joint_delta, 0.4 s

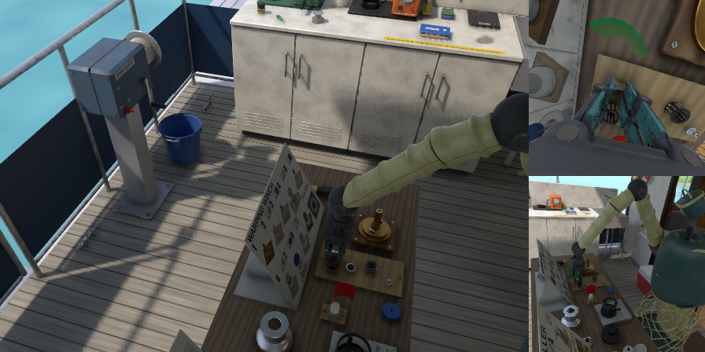R joints 144 -9 -3 108 15 -37 80, 718 -182 861, 1 0 -100, -100 -2 -1, 21. Torso joints 510. Camera 654 686 1960, 24 -70 -68, -95 -32 0

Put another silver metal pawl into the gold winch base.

R526502499496492470491479
